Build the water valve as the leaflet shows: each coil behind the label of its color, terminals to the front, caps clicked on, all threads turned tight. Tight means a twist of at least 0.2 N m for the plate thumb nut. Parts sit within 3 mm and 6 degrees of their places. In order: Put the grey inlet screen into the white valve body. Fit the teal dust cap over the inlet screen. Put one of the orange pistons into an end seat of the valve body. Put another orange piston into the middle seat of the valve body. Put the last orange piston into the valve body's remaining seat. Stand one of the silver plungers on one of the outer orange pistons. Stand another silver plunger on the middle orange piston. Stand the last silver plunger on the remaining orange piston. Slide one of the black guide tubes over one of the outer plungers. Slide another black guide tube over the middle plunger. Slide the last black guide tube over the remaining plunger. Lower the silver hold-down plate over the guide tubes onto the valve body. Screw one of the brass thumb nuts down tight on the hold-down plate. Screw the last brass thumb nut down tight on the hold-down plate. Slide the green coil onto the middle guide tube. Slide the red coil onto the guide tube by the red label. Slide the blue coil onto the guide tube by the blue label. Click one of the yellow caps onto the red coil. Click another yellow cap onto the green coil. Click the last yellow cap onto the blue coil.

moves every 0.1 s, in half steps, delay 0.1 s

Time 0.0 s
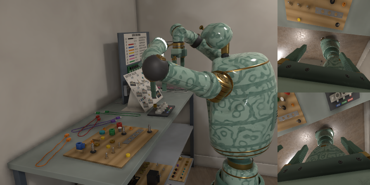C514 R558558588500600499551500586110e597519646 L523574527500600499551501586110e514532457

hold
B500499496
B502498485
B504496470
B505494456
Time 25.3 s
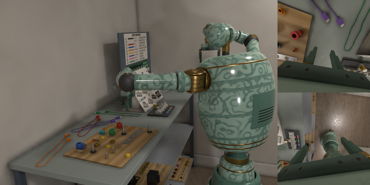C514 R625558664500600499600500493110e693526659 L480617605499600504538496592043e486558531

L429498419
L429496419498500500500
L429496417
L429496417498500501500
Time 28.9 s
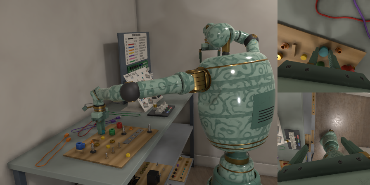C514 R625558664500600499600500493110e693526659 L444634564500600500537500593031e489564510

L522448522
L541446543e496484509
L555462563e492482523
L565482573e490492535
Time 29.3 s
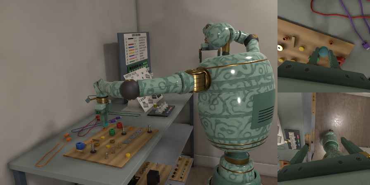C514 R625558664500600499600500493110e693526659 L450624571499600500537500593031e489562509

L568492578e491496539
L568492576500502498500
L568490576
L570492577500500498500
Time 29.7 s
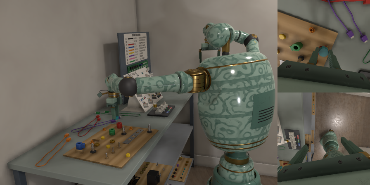C514 R625558664500600499600500493110e693526659 L464622587499600500538500593031e487560518

L570490579
L568490578
L568490576
L568490576
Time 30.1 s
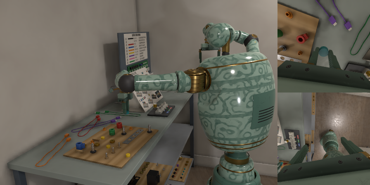C514 R625558664500600499600500493110e693526659 L479620605500600500537500593031e486559531

L568490576
L568492576
L568492576
L568490576
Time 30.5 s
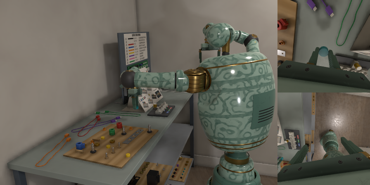C514 R625558664500600499600500493110e693526659 L494618621500600500537501593031e488557547

L568490576
L568490576
L568490576
L568492576502500499500
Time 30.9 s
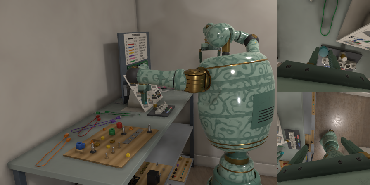C514 R625558664500600499600500493110e693526659 L509616638499600500537501593031e494555566

L568496576
L565504573
L548516555
L529526534
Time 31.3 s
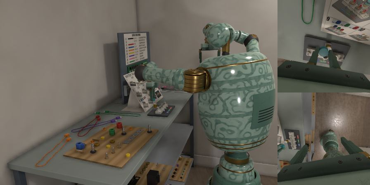C514 R625558664500600499600500493110e693526659 L523616655500600500537500593031e506555583

L511526515
L501520502500500500500
L500510498
hold
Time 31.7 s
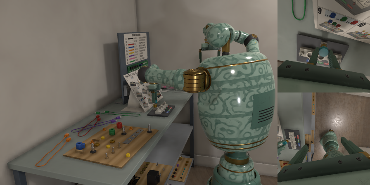C514 R625558664500600499600500493110e693526659 L526622658500600500537500593031e510559587

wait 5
L500500500
L498504500
L498506500
L498508500
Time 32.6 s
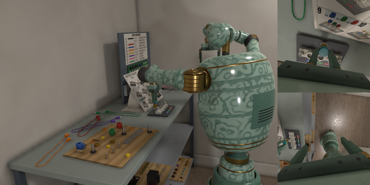C514 R625558664500600499600500493110e693526659 L526622658500600500537500593031e510559587

L500510498
L500510498
L500510500
L500510500
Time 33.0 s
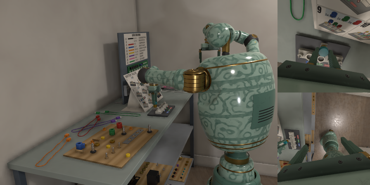C514 R625558664500600499600500493110e693526659 L525624658500600500537500593031e510560587

L500510498
L500506498
hold
hold
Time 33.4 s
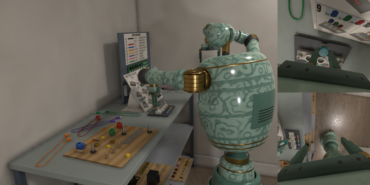C514 R625558664500600499600500493110e693526659 L525626658500600500537500593031e510561587

L500506500
L500508500
L500512500
L500514500
hold
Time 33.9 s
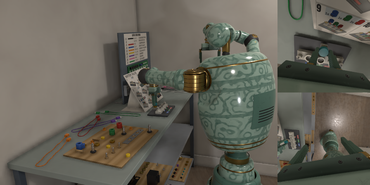C514 R625558664500600499600500493110e693526659 L525626658500600500537500593031e510562588

hold
L498508500
L498502500
L498498500
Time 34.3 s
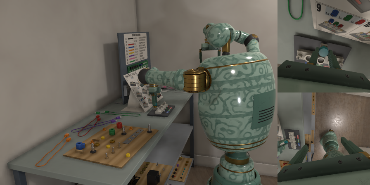C514 R625558664500600499600500493110e693526659 L525626658500600500537500593031e510562588

L500494500
hold
hold
hold
L498496500500500500510
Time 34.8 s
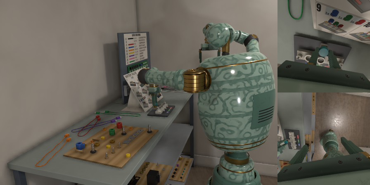C514 R625558664500600499600500493110e693526659 L526626658500600500537500593031e510562587

hold
L500498498
hold
hold
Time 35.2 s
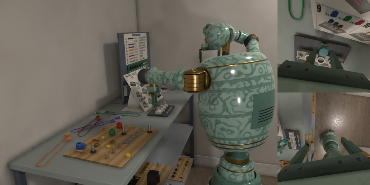C514 R625558664500600499600500493110e693526659 L525626658500600500537500593041e510561587

hold
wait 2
L500480500
L498462493500500500486
L484458463e470464464
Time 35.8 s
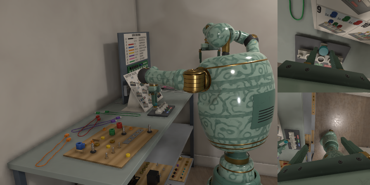C514 R625558664500600499600500493110e693526659 L525623658500600500537500593041e510561587

L467466430
L458480412500500500500
L455492405
L455496405
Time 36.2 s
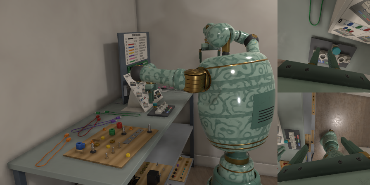C514 R625558664500600499600500493110e693526659 L518618643500600501537499593027e500554575

L455498405
L455498405
L453498404
L453498404
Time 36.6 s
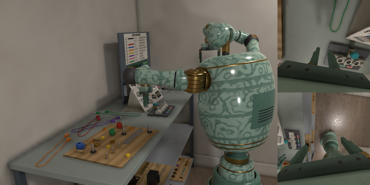C514 R625558664500600499600500493110e693526659 L508617623500600501537499593027e490554555

L456498403
L456498403498500501500
L455498405
L453498404
